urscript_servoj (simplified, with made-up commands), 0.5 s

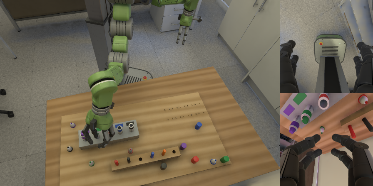R joints 79 17 35 79 122 135 54, 152 -758 155, -6 -43 -90, 99 -13 0, 24, tips 18 -20 147, 18 20 147, -18 18 146, -18 -18 146. L joints -24 -40 89 66 114 155 -131, 383 60 79, 0 0 -100, 0 -100 0, 126, tips 18 74 147, 18 -74 147, -18 -74 147, -18 74 147. Torso joints 658. Base. Camera 354 -933 831, -13 53 -84, 96 26 2
right: servoj([1.3825, 0.3044, 0.6046, 1.3765, 2.1216, 2.3544, 0.9396])
right: rq_move(207)
right: set_thumb([0.018, -0.020, 0.147])
right: set_index([0.018, 0.020, 0.147])
right: set_middle([-0.018, 0.018, 0.146])
right: set_ring([-0.018, -0.018, 0.146])
left: servoj([-0.4238, -0.7048, 1.5575, 1.1590, 1.9946, 2.6983, -2.2943])
left: rq_move(0)
left: set_thumb([0.018, 0.074, 0.147])
left: set_index([0.018, -0.074, 0.147])
left: set_middle([-0.018, -0.074, 0.147])
left: set_ring([-0.018, 0.074, 0.147])
set_torso([0.658])
set_base([0.000, 0.000, 0.0000])

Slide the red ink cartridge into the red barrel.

right: servoj([1.2131, 0.6171, 0.3626, 1.1181, 2.0826, 2.1716, 1.4398])
right: rq_move(209)
right: set_index([0.018, 0.019, 0.147])
right: set_middle([-0.018, 0.019, 0.146])
right: set_ring([-0.018, -0.019, 0.147])
left: servoj([-0.4226, -0.7079, 1.5587, 1.1614, 1.9948, 2.6984, -2.2955])
set_base([0.000, 0.000, 0.0004])
